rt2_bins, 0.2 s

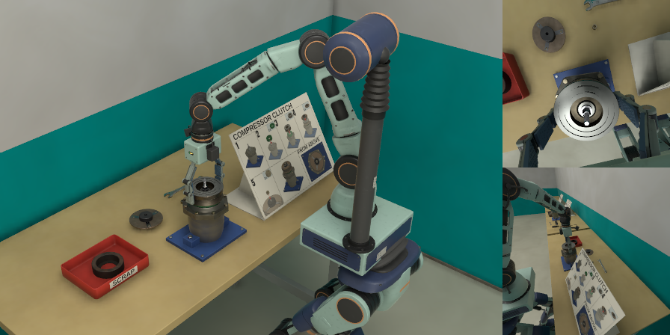R 387 261 169, -1 0 -100, 0 -100 0, 111. Base. Camera -790 1428 1259, 55 -65 -52, -76 -65 1

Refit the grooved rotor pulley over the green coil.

0 129 129 131 128 128 128 74 128 128 128
